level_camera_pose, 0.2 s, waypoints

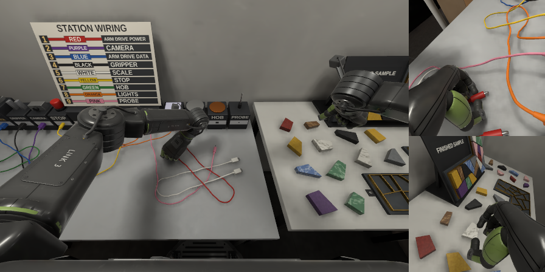R 419 389 383, -4 94 34, 100 1 9, 11, tips 17 28 106, 18 65 108, 7 43 74, -10 40 66, -22 39 59. L -145 596 381, -20 96 21, 70 -2 72, 3, tips 17 -33 107, 18 -58 108, 6 -43 74, -10 -40 66, -21 -39 59. Base. Head 0 51. Camera 1413, 0 78 62, 100 0 0
R605597346496594534600501509011t500500500i500500500m500500500r500500500l500500500 L464649345480596521570498572003t500500500i500500500m500500500r500500500l500500500 B500500500 E500500

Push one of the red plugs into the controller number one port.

R605597346496594534600501509010t500501500i501500500r500501500l501500499 L464649345480596521571499571001t501496497i501505497l500500499 B500499500
